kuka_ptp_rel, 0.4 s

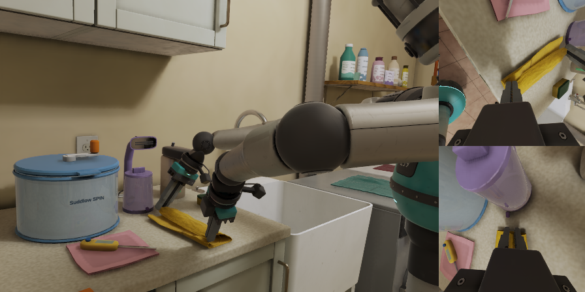R joints 72 46 -81 59 78 -49 60, 614 -323 31, 52 8 -85, -60 -68 -43, 11. L joints 86 13 -108 86 -97 37 -75, 452 -133 31, 20 -52 -83, 41 -73 55, 1. Torso joints 297. Camera 402 639 352, 5 -99 -13, -100 -6 4

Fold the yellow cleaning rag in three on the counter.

R: PTP_REL {A1 -7.50, A2 4.04, A3 6.47, A4 2.46, A5 9.43, A6 11.75, A7 -6.89}
R: GRIP(13.5)
L: PTP_REL {A1 -0.45, A2 0.57, A3 0.29, A4 -0.31, A5 0.45, A6 -0.60, A7 -0.89}
L: GRIP(0.5)
